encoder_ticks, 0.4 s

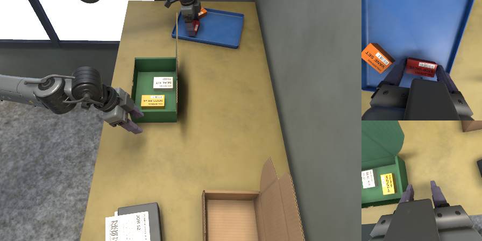R joints 11 -3 -19 91 -28 -74 14, 537 -15 120, 39 26 -88, 55 -83 0, 46. L joints 6 4 49 83 -24 -78 -6, 398 560 23, 22 8 -97, 33 -94 0, 82. Torso joints 561. Base. Camera 863 -280 800, -28 43 -86, 84 54 0
2178,2015,1833,3081,1734,1211,2209,46,2117,2099,2606,2995,1777,1165,1978,82,561,0,0,2048

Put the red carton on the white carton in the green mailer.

2179,2015,1833,3081,1734,1211,2209,46,2117,2099,2606,2995,1777,1166,1977,79,561,0,0,2048
